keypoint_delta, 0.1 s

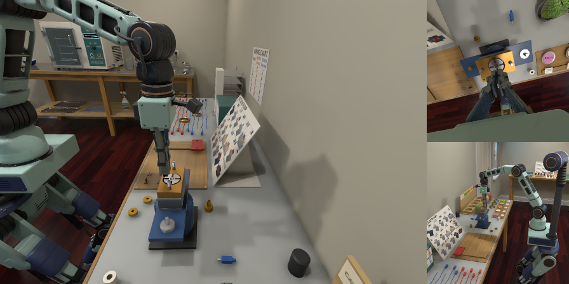R -113 290 410, 0 100 0, 4 0 -100, 3. Base. Camera 514, 2 47 88, 100 -3 0

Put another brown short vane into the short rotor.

R500505500499500496499500505 B500500500
